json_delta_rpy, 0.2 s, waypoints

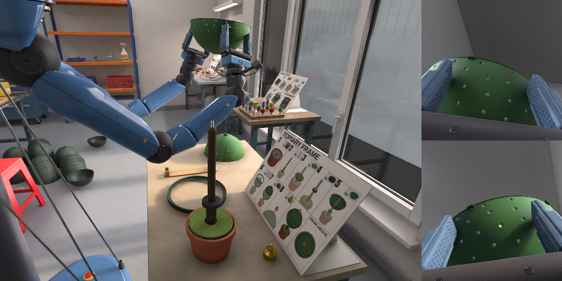R 694 -112 612, 26 34 90, 96 0 -27, 94. L 694 111 612, 25 -35 90, -96 0 27, 94. Base. Camera 98 -830 595, 52 76 -39, 83 -56 1

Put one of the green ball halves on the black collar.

{"right": {"position": {"x": -52.5, "y": -2.0, "z": -32.9}, "rotation": {"roll": -15.1, "pitch": -12.1, "yaw": 4.1}}, "left": {"position": {"x": -52.3, "y": 1.7, "z": -32.4}, "rotation": {"roll": 15.0, "pitch": -11.9, "yaw": -3.8}}}
